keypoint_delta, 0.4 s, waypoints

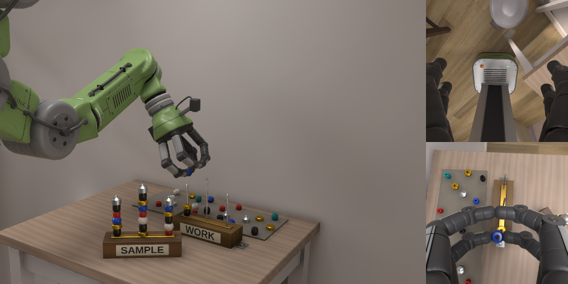R -28 298 972, 51 83 -25, -45 0 -90, 0, tips 18 -8 131, 18 4 130, -18 14 130, -18 -15 130. L -562 266 1033, 0 100 0, 98 0 18, 126, tips 18 74 147, 18 -74 147, -18 -74 147, -18 74 147. Base. Camera 1253, 1 23 97, 100 -3 0

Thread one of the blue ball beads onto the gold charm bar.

R502504496496500491488500485t500502499i500497498m500497498r500503498 L500500500 B500500500
